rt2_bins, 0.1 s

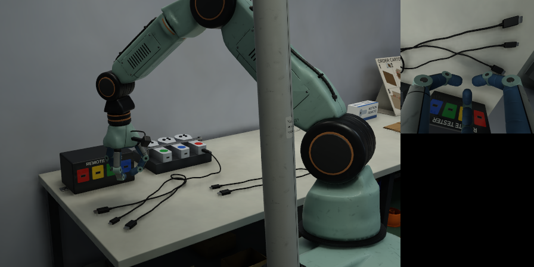R 480 207 75, -1 -6 -100, 22 97 -6, 21, tips 0 -19 133, 16 9 132, -16 9 132. Base. Camera -528 681 525, 78 -56 -29, -58 -82 1

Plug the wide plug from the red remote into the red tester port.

0 125 140 119 128 128 133 218 128 128 128 128 128 128 128 128 128 128 128 128
